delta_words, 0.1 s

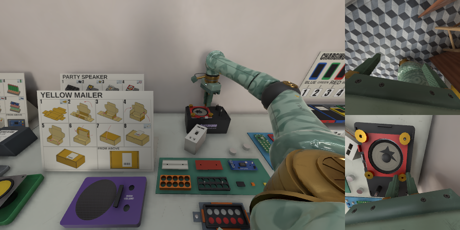R 185 328 599, -1 100 0, -28 0 96, 20. L -415 629 -128, 0 100 0, 59 0 81, 110. Base. Head -44 34. Camera 1269, 0 56 83, 100 0 0

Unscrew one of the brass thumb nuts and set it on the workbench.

R right 0 tipaway 0 close 6 L right 0 B500500500
